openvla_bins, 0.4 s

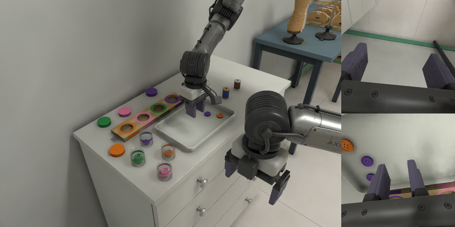R 84 -12 926, 5 79 61, -72 45 -53, 32. L 175 144 582, 5 79 61, 72 39 -57, 94. Base. Camera 618, -5 -79 -61

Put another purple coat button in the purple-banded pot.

160 116 155 128 128 128 87 128 128 128 128 128 128 255 128 128 128
